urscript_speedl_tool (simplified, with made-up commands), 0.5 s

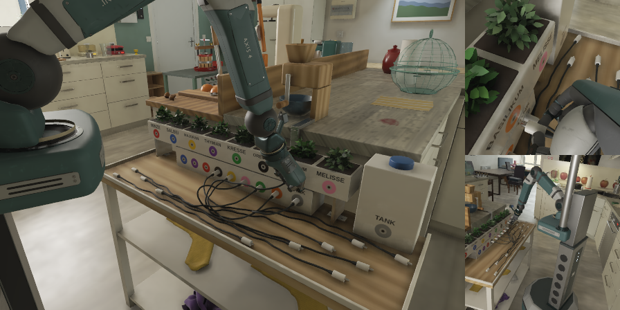R 146 401 745, -3 76 64, 68 49 -54, 2, tips 18 33 107, 18 56 109, 7 45 61. Base. Camera 504, 0 39 92, 100 1 0

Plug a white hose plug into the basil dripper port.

speedl(in_tool([0.034, 0.001, 0.016, -0.01, 0.12, 0.01]), a=5)
rq_move(255)
set_thumb([0.000, 0.000, 0.000])
set_index([0.000, 0.000, 0.000])
set_middle([0.000, 0.000, 0.000])
set_base([0.000, 0.000, 0.000])
